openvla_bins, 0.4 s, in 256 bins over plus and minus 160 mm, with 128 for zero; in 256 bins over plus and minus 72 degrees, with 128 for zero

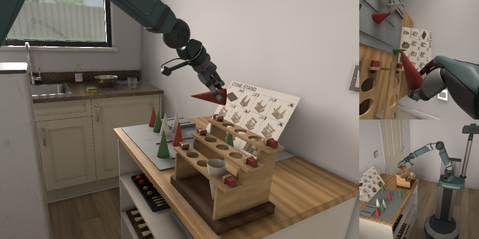R 128 -76 791, 54 84 6, 34 -28 90, 30, tips 15 16 125, 15 77 126, 7 44 71. Base. Camera 473, 4 -95 -31

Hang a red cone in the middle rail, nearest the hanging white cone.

149 140 82 116 133 84 71 128 128 128 128 128 128 128 128 128 128 128 128
